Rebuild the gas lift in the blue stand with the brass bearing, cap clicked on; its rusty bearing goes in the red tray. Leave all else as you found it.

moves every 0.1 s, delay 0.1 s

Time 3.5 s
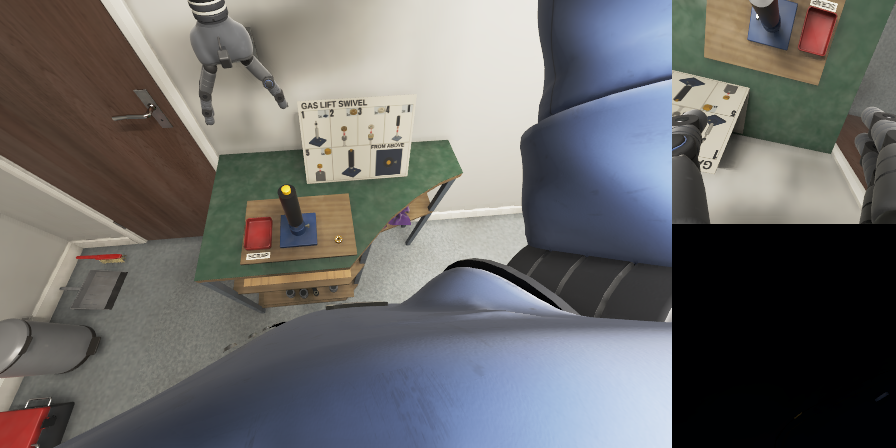C562 R443594380500600500404500473152t500408677i515590678m485590678e548479372

R499499498
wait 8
R500498498t500501500i500499500m500499500
R501496495t500509500i500491500m500491500e501495497
R502494488500501500500t500512500i500488500m500488500e502488493
R506494476500503500500t500511499i500489499m500489499e505484491
R510496465500504500500t500508499i500490499m500490499e510489493
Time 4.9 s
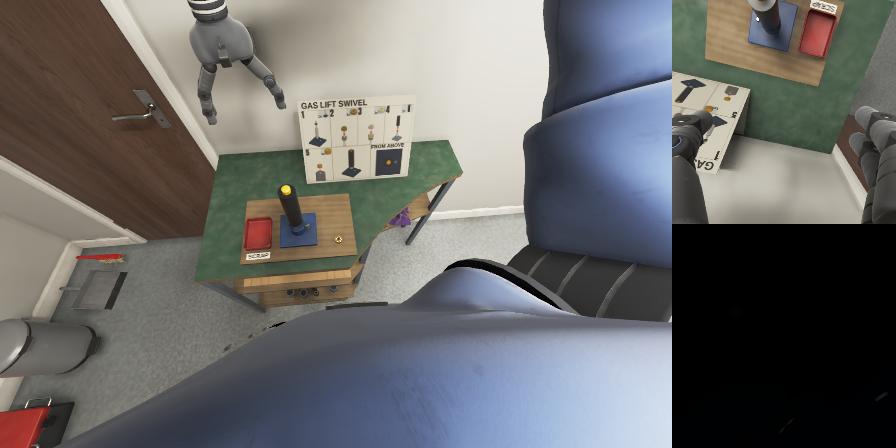C562 R444592377500600500403500474138t500419677i515579679m485579679e549474369

R513500456500505500500t500506500i500489500m500489500e513497498
R514506454500505500500t500506500i500488500m500488500e512503502
R512518461500505500500t500506500i500488500m500488500e506510507
R509529470499506500500t500507500i500488500m500488500e500518511
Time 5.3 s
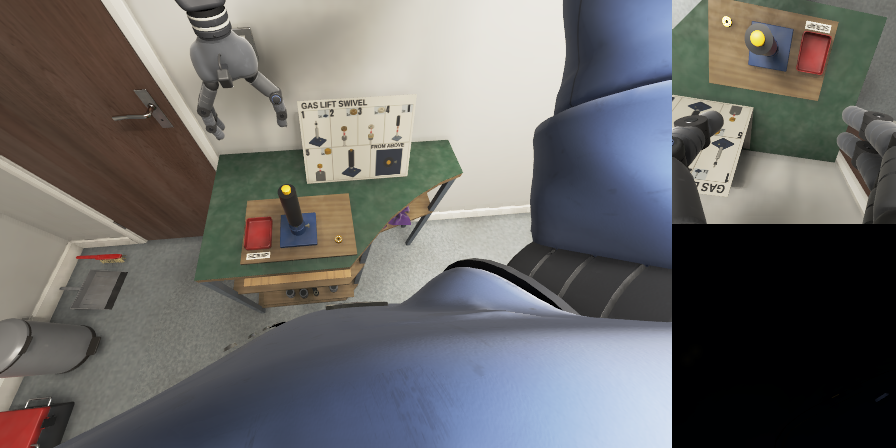C562 R450594360500600501402500481116t500427677i515566678m485566678e553474369

R504532481499505500500t500508500i500488500m500488500
R501528490499504500500t500509500i500488500m500488500
R500520495499503500500t500509500i500488497m500488497
R500511497500502500500t500509500i500488492m500488492
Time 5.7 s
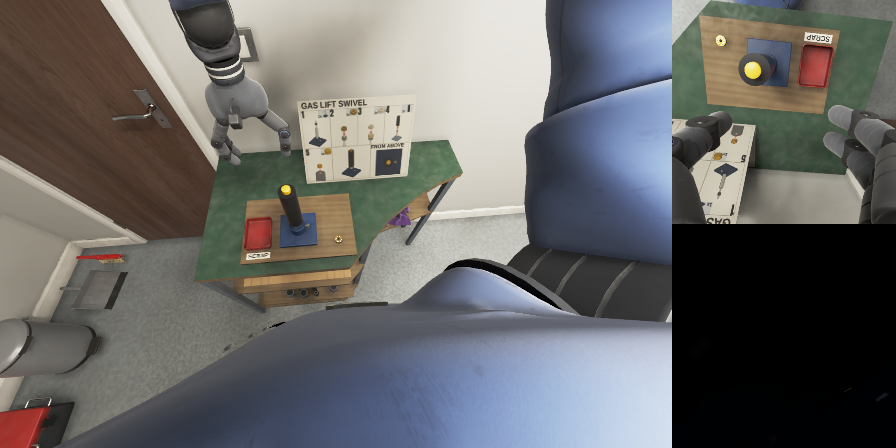C562 R452607353500600500401500488092t500437677i515551678m485551678e551481374

R500504498t500510500i500487486m500487486
Rt500510500i500488486m500488486
Rt500511495i500489490m500489490
Rt500512489i500490495m500490495
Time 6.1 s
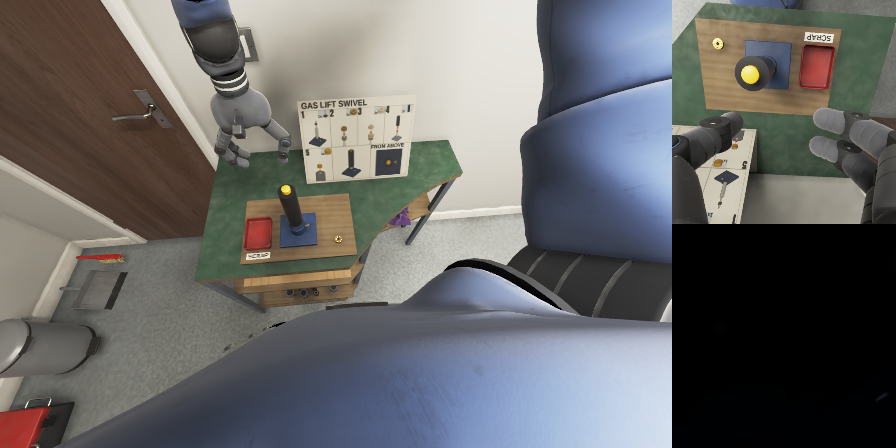C562 R452609353500600500401500490062t500449677i515534663m485534663e551482374

Rt500512485i500493499m500493499
Rt500512487
R499499498t500509492i500498500m500498500
R498498497t500507497
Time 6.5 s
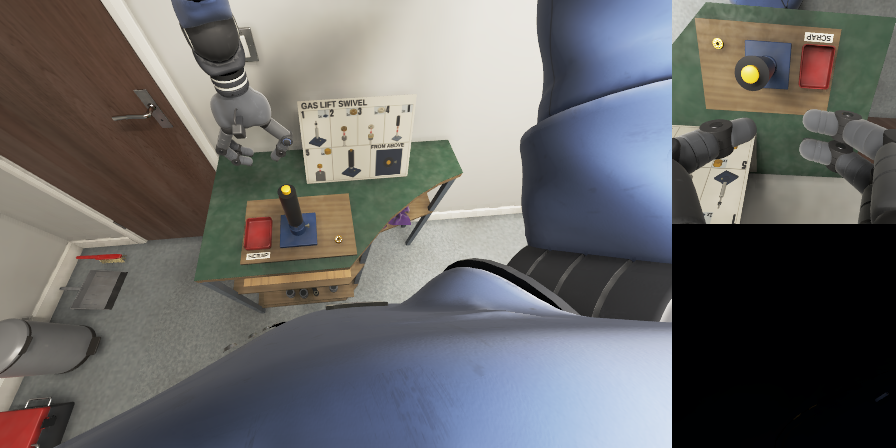C562 R452609353500600500401500490038t500466660i515526660m485526660e551482374

Rt500506500
Rt500494503i500499499m500499499
Rt500503500i500499500m500499500
Ri500500501m500500501
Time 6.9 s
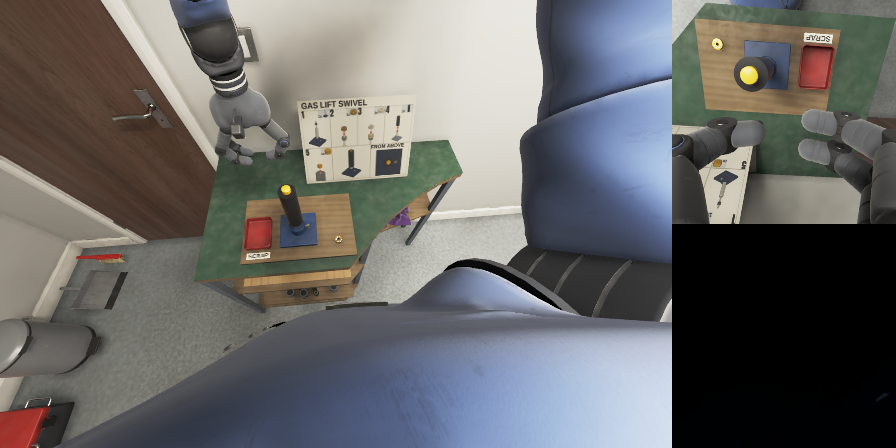C562 R452609352500600500401500490035t500468660i515525660m485525660e550482374

Ri500500501m500500501 B496498500
B485493500
B471487500
B462483500
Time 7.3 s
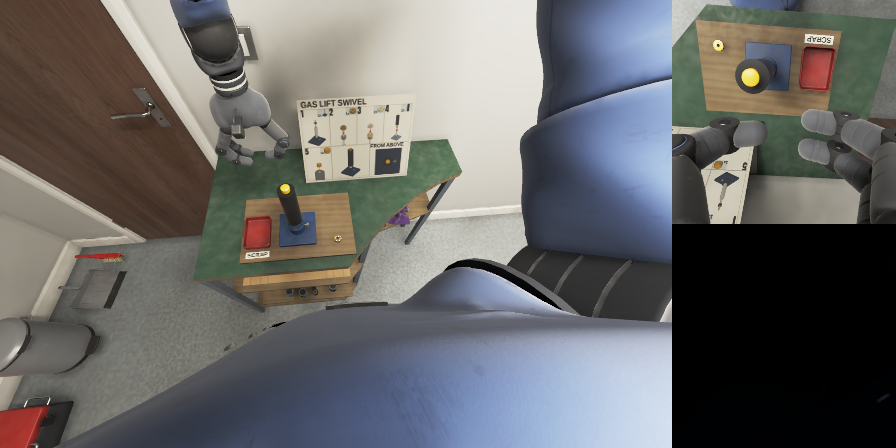C562 R453609351500600500401500490029t500473659i515525661m485525661e554482370

B462482500
B470486500
B484493500
hold
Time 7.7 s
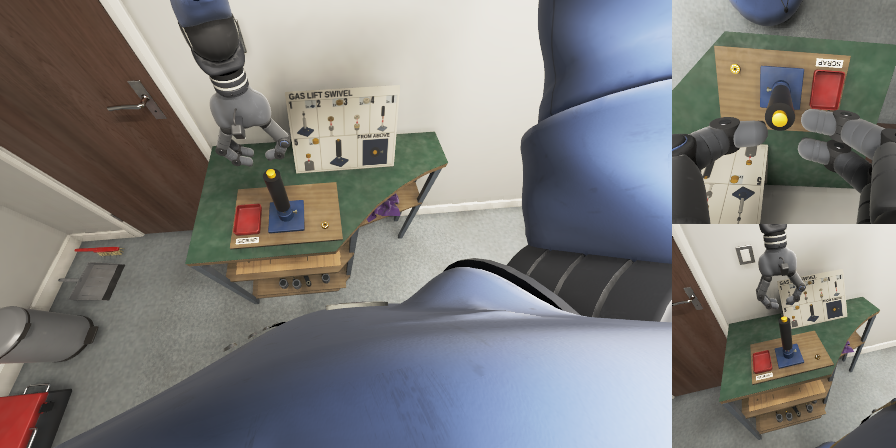C562 R451608354499600501401500489029t500473659i515525661m485525661e548483377

hold
hold
hold
hold
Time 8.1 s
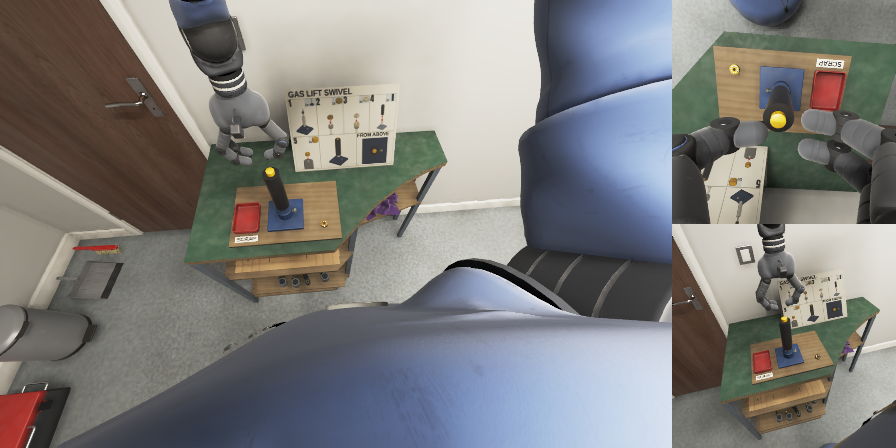C562 R452609352500600500401500490029t500473659i515525661m485525661e551482373

hold
hold
hold
hold
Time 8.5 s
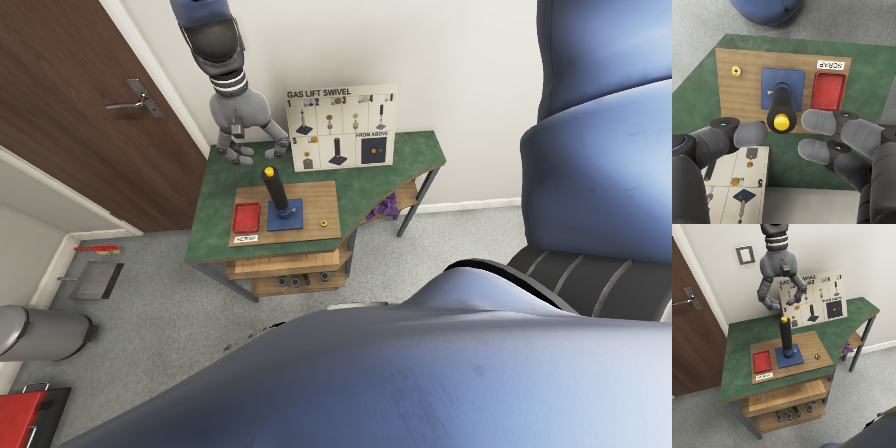C562 R452609353500600500401500490029t500473659i515525661m485525661e550482374

R500504501
R501509505
R500517510
R500523514
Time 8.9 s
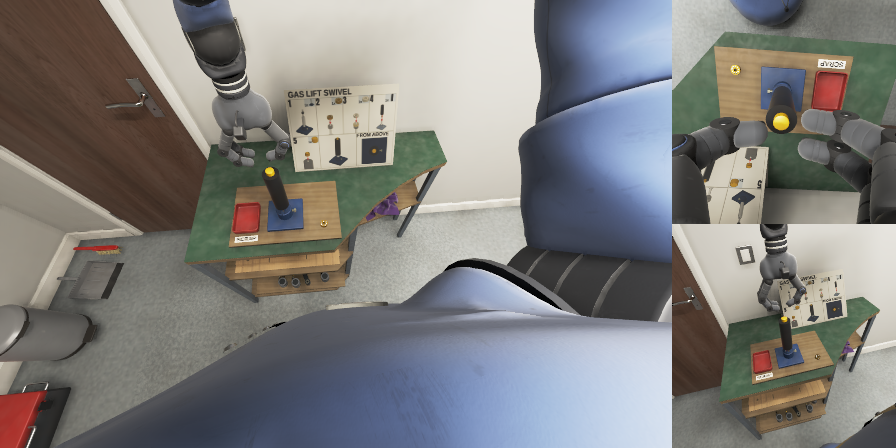C562 R452612354500600500401500489029t500473659i515525661m485525661e550486376

R500528513e498519509
R499527509e497518508
R499523503e497517508
R500519499e497515507
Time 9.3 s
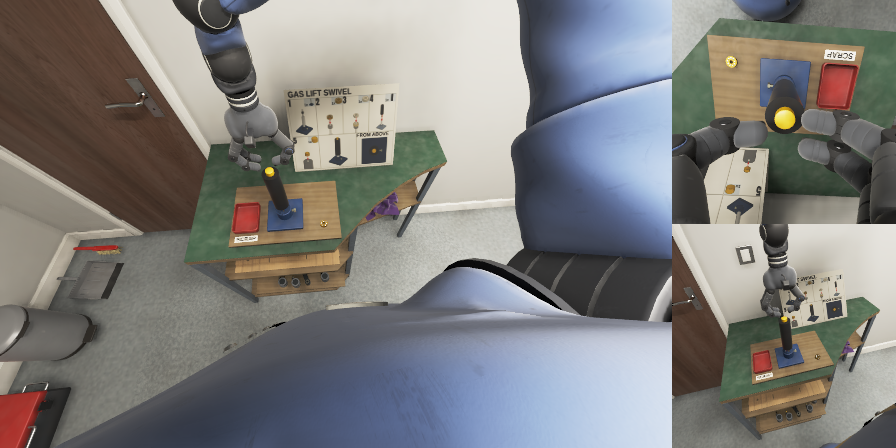C562 R452624359500600500401500490029t500473659i515525661m485525661e548493379

R500515498e498512505
R500511499
R499504499
R499500499
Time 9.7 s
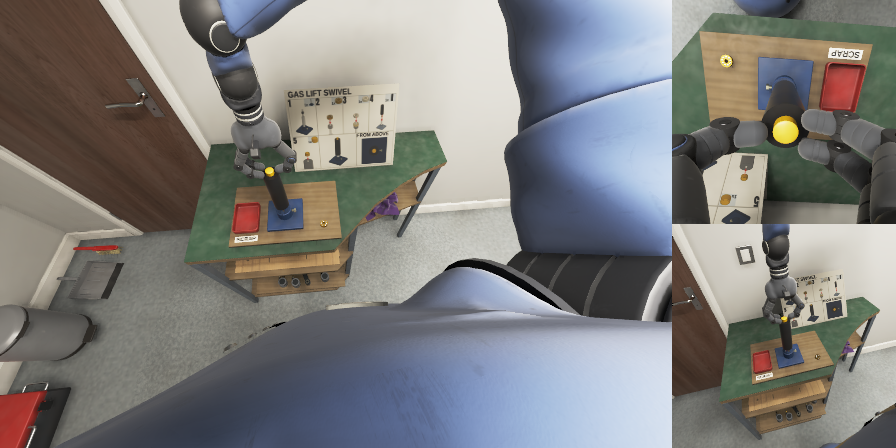C562 R452630360500600500401500489029t500473659i515525660m485525660e547496381

hold
Ri500501500m500501500
hold
Rt500503500i500496500m500496500
R499499498t500505500i500495500m500495500
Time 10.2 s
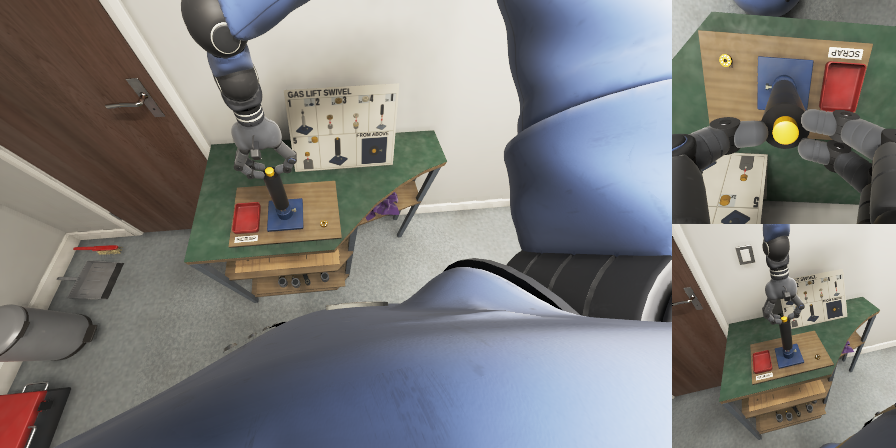C562 R452630360500600500401500489028t500474659i515524660m485524660e547496381

R500500497i500495500m500495500
Rt500504500i500495500m500495500
Ri500495500m500495500
Rt500503500i500495500m500495500
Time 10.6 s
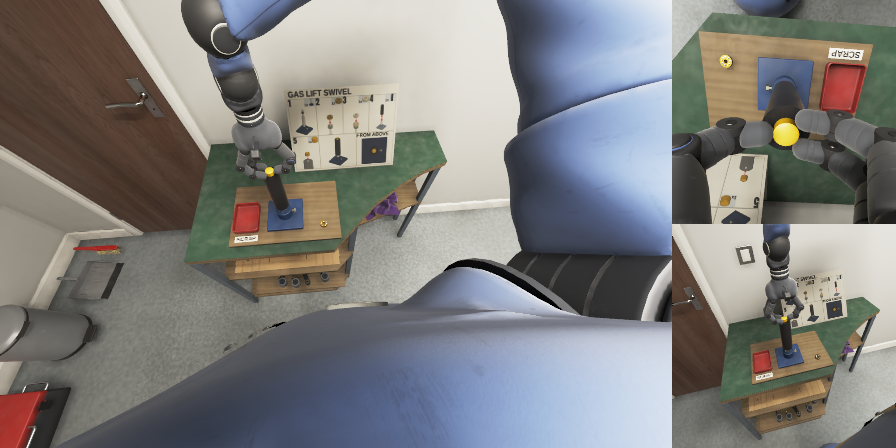C562 R452630359500600500401500489016t500479659i515518660m485518660e547496381

Rt500498500i500499500m500499500
Rt500503498i500497498m500497498
R499500499t500508495i500493496m500493496
Rt500513493i500490495m500490495
hold
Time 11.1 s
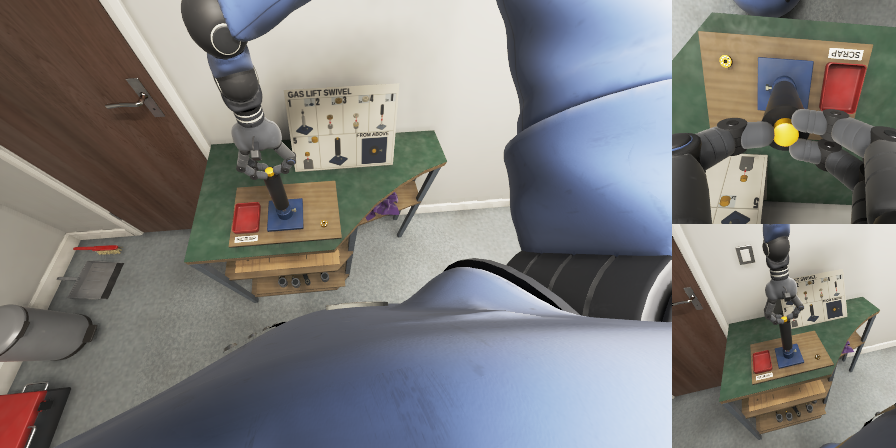C562 R452630359500600500401500489013t500480657i515516659m485516659e547497381

Rt500513494i500489495m500489495
hold
Rt500512494
hold
hold
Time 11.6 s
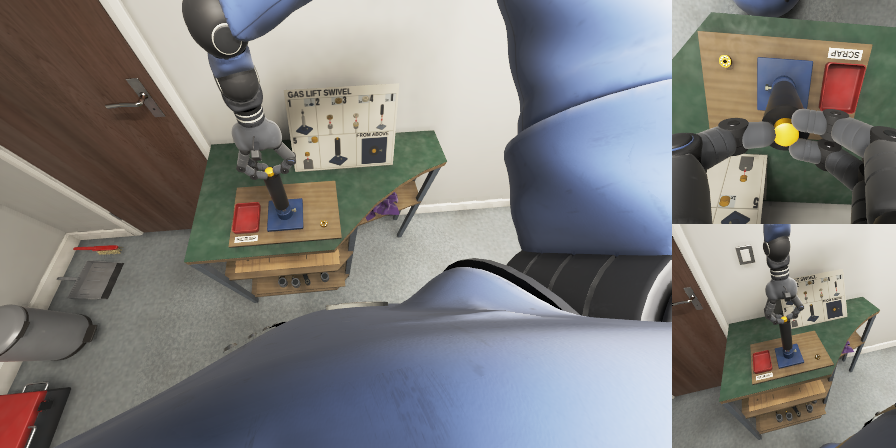C562 R452630359499600500401500489013t500481658i515516660m485516660e548497381

R499496499
R499493499
R499490499
R499489498
R500490498
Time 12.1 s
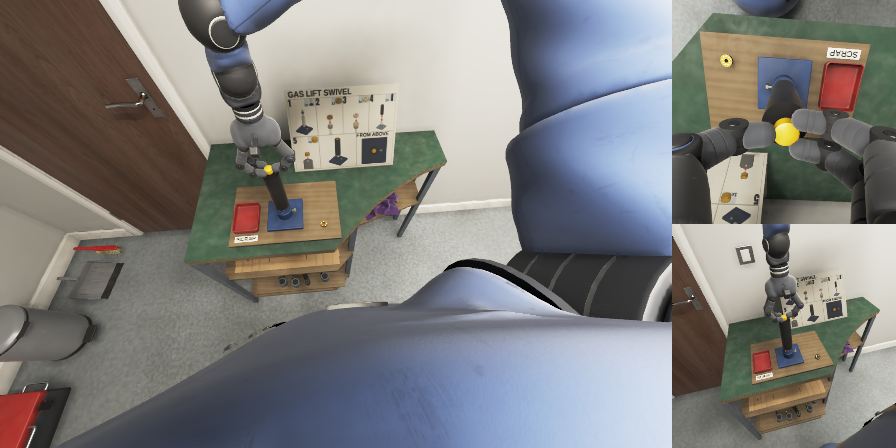C562 R452627359500600500401500489012t500481658i515516660m485516660e548495380

R500489500
R504488506
R510489514e516494498
R518497525e523499500
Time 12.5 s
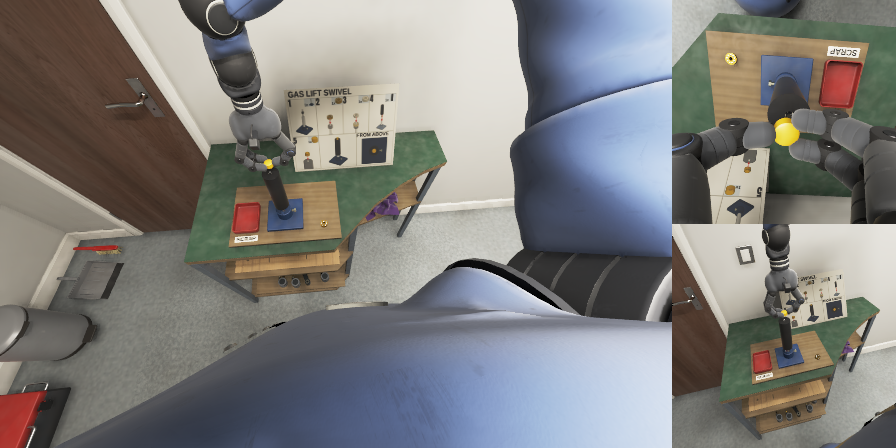C562 R455623363500600500401500490012t500481658i515516660m485516660e552492379

R523508533e527508503
R524522533e523517506
R521532530
R516540524
